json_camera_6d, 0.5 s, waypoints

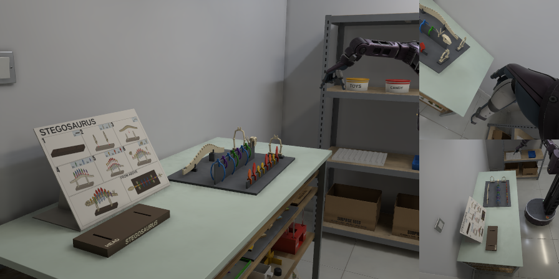R 545 -232 1781, 0 98 22, -87 -11 48, 61, tips 13 -11 103, 13 89 104, 5 37 66, -9 33 60, -18 32 55. Base. Camera 474, 0 -98 -22
{"arm": {"position": [0.545, -0.232, 1.781], "rotation": [-0.496, 0.189, -0.848, -0.868, -0.110, 0.484], "gripper": 0.061, "thumb": [0.013, -0.011, 0.103], "index": [0.013, 0.089, 0.104], "middle": [0.005, 0.037, 0.066], "ring": [-0.009, 0.033, 0.060], "little": [-0.018, 0.032, 0.055]}, "base": [0.000, 0.000, 0.000]}

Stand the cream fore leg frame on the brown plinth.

{"arm": {"position": [0.533, -0.227, 1.777], "rotation": [-0.496, 0.191, -0.847, -0.868, -0.110, 0.484], "gripper": 0.037, "thumb": [0.013, 0.006, 0.105], "index": [0.013, 0.070, 0.106], "middle": [0.005, 0.036, 0.063], "ring": [-0.009, 0.033, 0.055], "little": [-0.018, 0.033, 0.050]}, "base": [0.000, 0.000, 0.000]}
